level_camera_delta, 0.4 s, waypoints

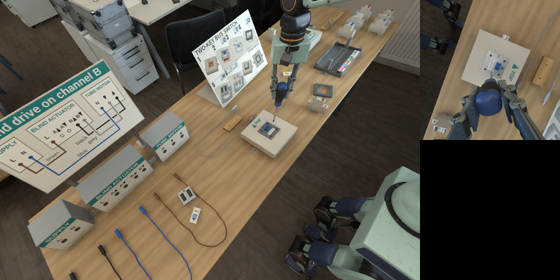R 190 501 517, 0 100 -9, -100 1 10, 31. Base. Camera 743, -10 83 55, 99 12 0

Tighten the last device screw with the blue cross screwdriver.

R501517500500508500495 B500500500
